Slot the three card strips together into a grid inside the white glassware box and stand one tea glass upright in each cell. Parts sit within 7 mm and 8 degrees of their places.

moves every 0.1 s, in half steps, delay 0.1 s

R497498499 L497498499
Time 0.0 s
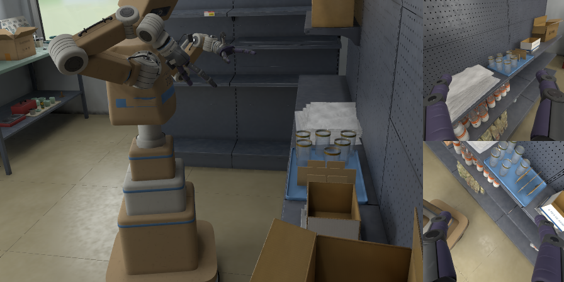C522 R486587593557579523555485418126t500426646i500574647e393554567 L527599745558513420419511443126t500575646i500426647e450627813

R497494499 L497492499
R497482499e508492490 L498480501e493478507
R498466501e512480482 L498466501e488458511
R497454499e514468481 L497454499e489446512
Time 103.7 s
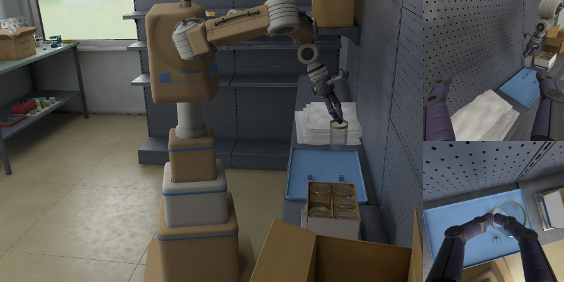C522 R596621583538588471450493414000t500493645i500506646e543532563 L572571719558513420419511443126t500575646i500426647e489593792

R460498396495522503500e471498447
R459498395495522503500
R459496395495522503500
R462498398493522505500
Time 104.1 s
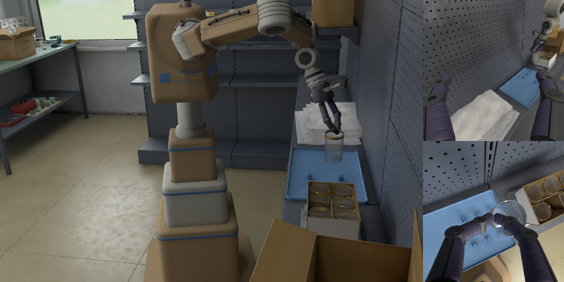C522 R587621560531587463437490423000t500493645i500506646e536533550 L572571719558513420419511443126t500575646i500426647e489593792

R462496395493522505500
R460496396495522503500
R462496398494522502500
R462496398494520502500
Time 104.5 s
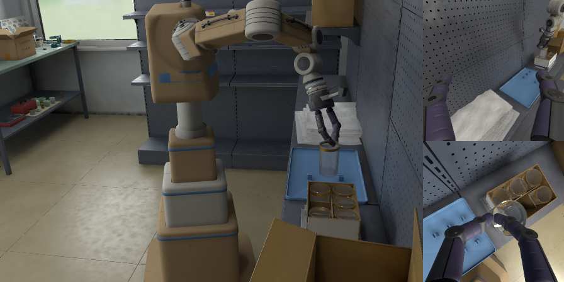C522 R579621538522587456425486435000t500493645i500506646e527535539 L572571719558513420419511443126t500575646i500426647e489593792

R462498402495520503500t500520489i500467478
R469498419495518503500
R479496444496512501500
R487496470497506499500
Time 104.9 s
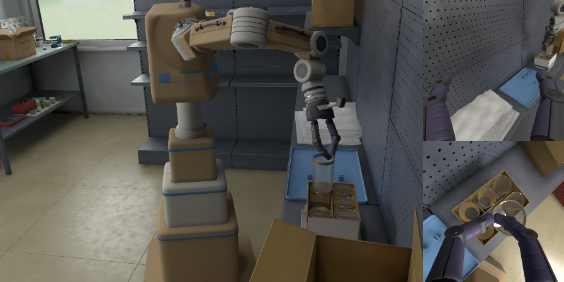C522 R572621519514586451418482446000t500493645i500506646e519538533 L572571719558513420419511443126t500575646i500426647e490593792

hold
hold
R498496504498500501500
hold
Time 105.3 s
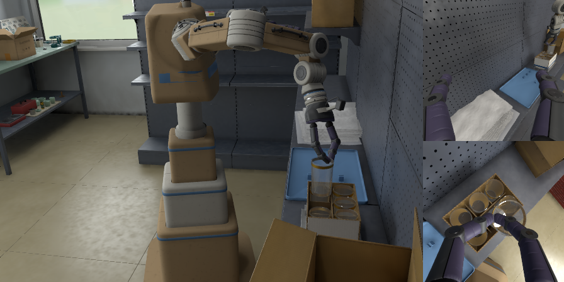C522 R571621516513585450417482447000t500493645i500506646e519538533 L572571719558513420419511442126t500575646i500426647e490593792

hold
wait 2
R498494504
hold
hold
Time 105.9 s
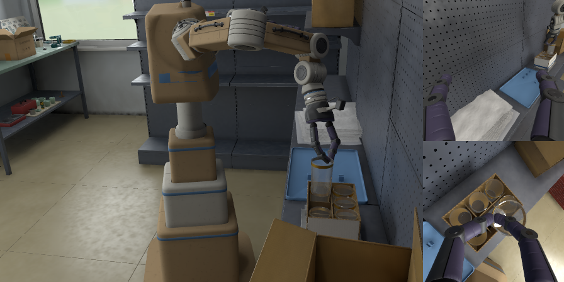C522 R571621517513585449417482448000t500493645i500506646e519538533 L572571719558513420419511442126t500575646i500426647e490593792

hold
R497516502
R497538502501500502500
R498552501
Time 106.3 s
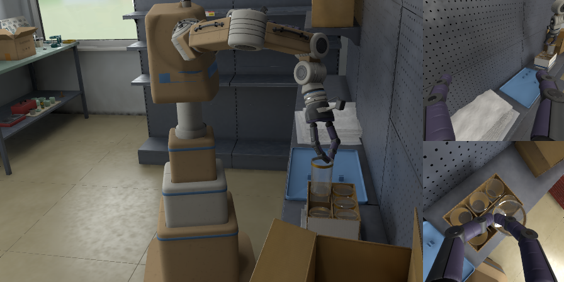C522 R571624517513585450417481448000t500493645i500506646e521540533 L572571719558513420419511442126t500575646i500426647e490593792

R498556501
R498560501e511540502
R496560501502500499500e506548498
R496560501e508544502
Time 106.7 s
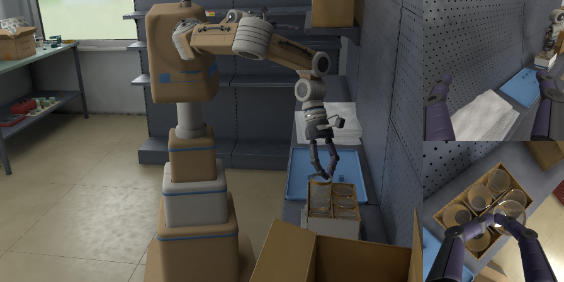C522 R571637517512586450417481448000t500493645i500506646e523548534 L572571719559513420419511442126t500575646i500426647e489593791

R498558501e509542506
R498546501e507538507
R498530501e505524504
R497518502e503520505
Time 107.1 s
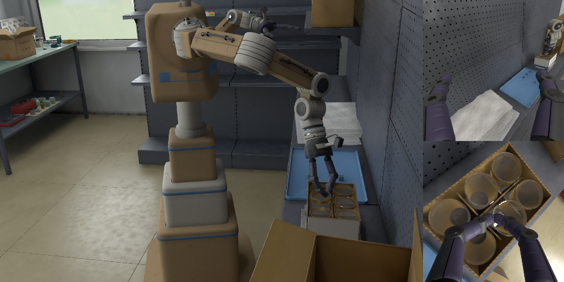C522 R571649517512586450417481448000t500493645i500506646e525555535 L572571719559513420419511442126t500575646i500426647e489593791

R496510501e501512502
R497504499e501508502
hold
hold
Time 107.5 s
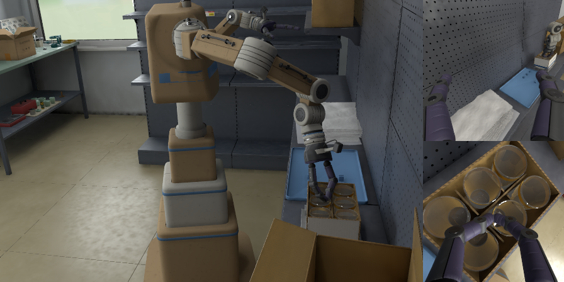C522 R571651517512586450417482448000t500493645i500506646e524557535 L572571719558513420419511442126t500575646i500426647e490593792

hold
R497498499
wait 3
Rt500512494i500478488
Rt500502499i500496498
Rt500498500i500502500
Rt500496500i500503500
Rt500493500i500507500
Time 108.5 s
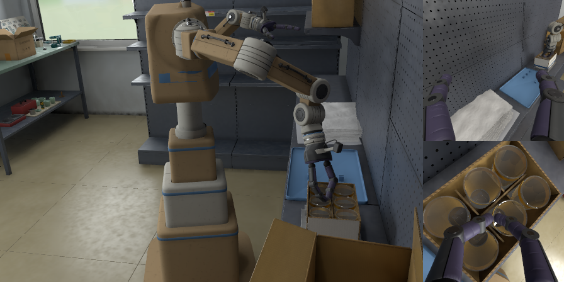C522 R571651517512586450417482447001t500491645i500509647e524557535 L572571719558513420419511442126t500575646i500426647e490593792

Rt500492501i500508500
Rt500496501i500505500
R498496501
R498492501
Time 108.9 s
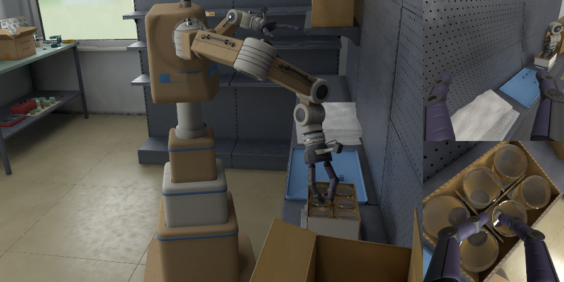C522 R571651517512586450417482448014t500484646i500515647e524557535 L572571719558513420419511442126t500575646i500426647e490593792

R498482501
R498466501
R497444499
R497428507
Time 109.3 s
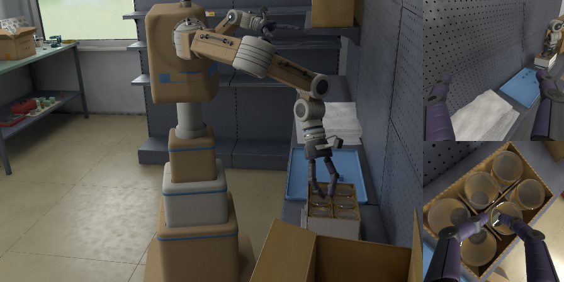C522 R571645517513586451417482447014t500485646i500515647e523554533 L572571719558513420419511442126t500575646i500426647e490593792

R496418519501496497500
R497420538501490494500e489460495
R497436563503484493500e496460501
R497450584503480491500e506462508
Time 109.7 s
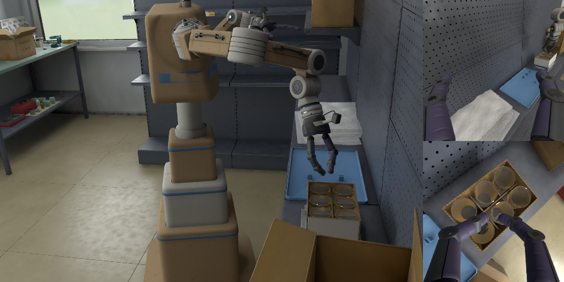C522 R571629525520586453420486441014t500485646i500515647e519546531 L572571719558513420419511443126t500575646i500426647e490593791

R497460594504478488500e513458515
R498464596505478487500e516452520
R497464592507478488500e521456527
R496468583505480489500e523468526
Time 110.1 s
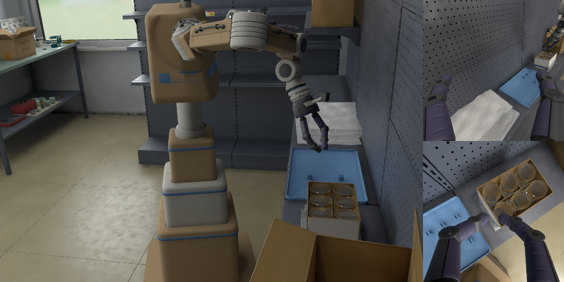C522 R572621545535585460430495429014t500485646i500515647e522537535 L572571719558513420419511442126t500575646i500426647e490593791

R496476566504484492500e519472524
R498484543504490495500e514478520
R496492519
R497496507
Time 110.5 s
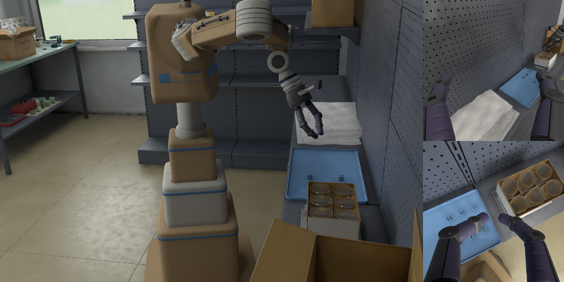C522 R571618555542584465436500423014t500485646i500515647e524533539 L572571719558513420419511442126t500575646i500426647e490593792

hold
hold
hold
hold
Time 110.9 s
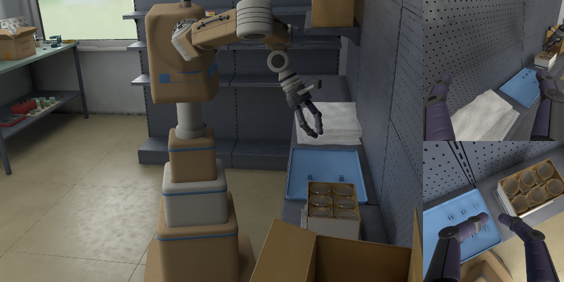C522 R572618555542584465436500423014t500485646i500515647e524533539 L572571719558513420419511442126t500575646i500426647e490593792

hold
hold
hold
hold
